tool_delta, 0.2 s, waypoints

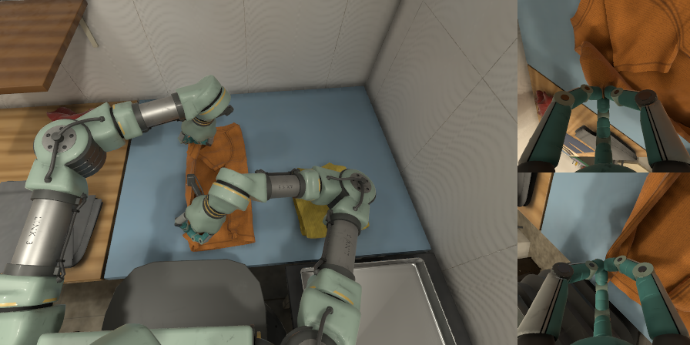R -178 672 235, -53 85 -5, 84 53 7, 0, tips 0 -7 143, 7 3 143, -7 1 143. L -195 630 498, -36 90 24, 83 42 -36, 0, tips 0 9 144, 6 -5 143, -6 -4 143. Base. Camera 729, 0 86 52, 100 0 0

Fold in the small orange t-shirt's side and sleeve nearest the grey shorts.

R499509495511501500526t500521485i471485475m529487475 L511521496508502500526t500477484i473517474m527516475 B500500500
